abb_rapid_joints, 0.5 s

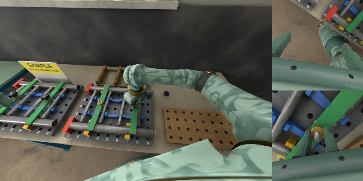R joints 71 28 -76 117 115 -126 96, 387 -83 93, 0 1 -100, 52 -85 -1, 26. L joints 169 66 -141 123 -97 114 -172, 348 332 327, 0 -1 -100, 0 -100 1, 110. Torso joints 335. Base. Head -15 51. Camera 141 -20 524, 61 -16 -77, -26 -97 0
T_ROB_R: MoveAbsJ [71.4,28.3,-75.5,116.7,114.5,-125.6,96.3], vmax, fine, tool0;
T_ROB_R: g_MoveTo 26.3;
T_ROB_L: MoveAbsJ [169.4,66.1,-140.5,122.7,-97.5,114.4,-172.3], vmax, fine, tool0;
T_ROB_L: g_MoveTo 110.0;
Set_torso [335.4];
Set_base [0.0,0.0,0.0];
Set_head [-15.0,50.6];

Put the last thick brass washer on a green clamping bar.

T_ROB_R: MoveAbsJ [71.3,28.2,-75.4,116.2,114.9,-125.4,95.8], vmax, fine, tool0;
T_ROB_R: g_MoveTo 40.3;
